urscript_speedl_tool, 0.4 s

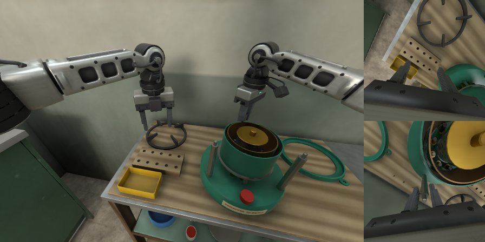R 222 276 411, 0 100 0, -78 -1 -63, 26. L -82 277 372, 0 100 0, 97 0 23, 68. Base. Camera 460, 0 58 82, 100 0 0

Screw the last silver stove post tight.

speedl(in_tool([0.000, 0.000, -0.001, 0.01, 0.01, -2.04]), a=5) # right
rq_move(194) # right
speedl(in_tool([0.000, 0.000, 0.000, 0.00, 0.00, 0.00]), a=5) # left
rq_move(95) # left
set_base([0.000, 0.000, 0.000])
